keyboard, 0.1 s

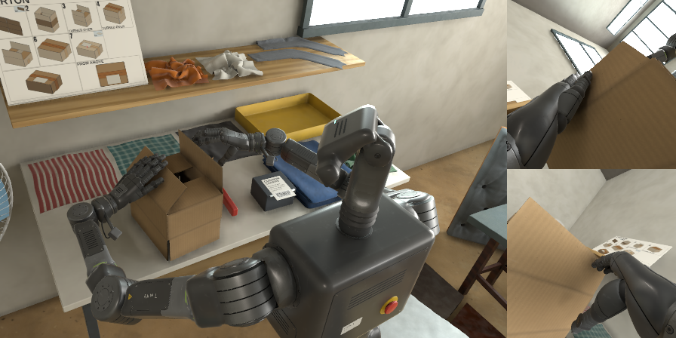R -68 783 1103, -78 62 -12, -61 -79 -9, 96, tips 14 -12 123, 20 104 125, 4 106 126, -12 107 122, -28 104 102. L -205 837 974, 60 50 62, -35 86 -37, 30, tips 56 -104 74, 27 -144 96, 4 -153 102, -18 -145 97, -40 -123 85. Base. Camera 1805, 6 60 80, 99 -10 0

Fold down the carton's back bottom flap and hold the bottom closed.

R> a4 r1 s3 l2 L> x1
